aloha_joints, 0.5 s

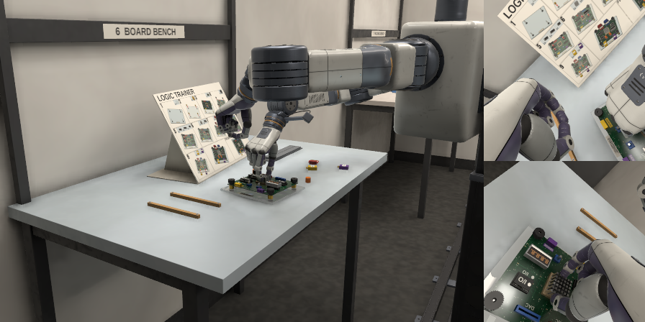R joints 70 -1 -89 79 79 -51 -16, 450 213 44, 2 0 -100, -4 100 0, 12, tips 15 29 124, 17 67 125, 6 45 62, -10 43 56, -22 42 51. L joints 90 81 -93 130 58 -65 58, 469 311 161, -1 0 -100, -100 -1 1, 0, tips 17 -40 106, 19 -51 108, 7 -44 68, -10 -41 60, -22 -40 54. Torso joints 673. Base. Camera -324 1189 433, 64 -72 -27, -75 -66 0
[1.568, 1.406, -1.626, 2.275, 1.010, -1.141, 1.004, 0.00, 0.017, -0.040, 0.106, 0.019, -0.051, 0.108, 0.007, -0.044, 0.068, -0.010, -0.041, 0.060, -0.022, -0.040, 0.054, 1.230, -0.009, -1.552, 1.379, 1.380, -0.896, -0.274, 0.13, 0.015, 0.029, 0.124, 0.017, 0.067, 0.125, 0.006, 0.045, 0.062, -0.010, 0.043, 0.056, -0.022, 0.042, 0.051, 0.673, 0.000, 0.000, 0.000]

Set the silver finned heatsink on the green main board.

[1.567, 1.404, -1.627, 2.271, 1.010, -1.140, 1.003, 0.00, 0.018, -0.041, 0.105, 0.020, -0.049, 0.106, 0.007, -0.044, 0.068, -0.010, -0.041, 0.060, -0.021, -0.040, 0.054, 1.229, -0.011, -1.552, 1.373, 1.384, -0.896, -0.281, 0.17, 0.015, 0.025, 0.124, 0.019, 0.070, 0.125, 0.006, 0.045, 0.062, -0.010, 0.043, 0.056, -0.022, 0.042, 0.051, 0.673, 0.000, 0.000, 0.000]
